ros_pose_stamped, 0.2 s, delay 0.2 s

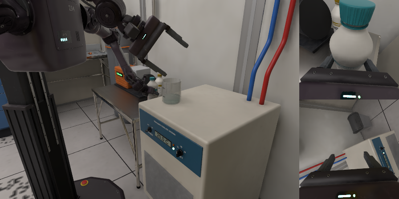R 508 -73 1101, 74 26 -62, -59 -18 -79, 90. L 297 684 723, 32 78 -53, 93 -37 0, 82. Camera 549 -613 1184, -19 91 -36, 98 20 -3
right_pose: {position: {x: 0.5077, y: -0.0725, z: 1.1009}, orientation: {x: -0.727, y: 0.530, z: -0.249, w: 0.360}}
right_gripper: {position: 0.0902}
left_pose: {position: {x: 0.2974, y: 0.6836, z: 0.7234}, orientation: {x: -0.726, y: -0.491, z: -0.401, w: 0.269}}
left_gripper: {position: 0.0818}

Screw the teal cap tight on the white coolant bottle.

right_pose: {position: {x: 0.5075, y: -0.0749, z: 1.1009}, orientation: {x: -0.735, y: 0.509, z: -0.267, w: 0.360}}
left_pose: {position: {x: 0.2971, y: 0.6812, z: 0.7062}, orientation: {x: -0.724, y: -0.490, z: -0.404, w: 0.269}}
left_gripper: {position: 0.0719}
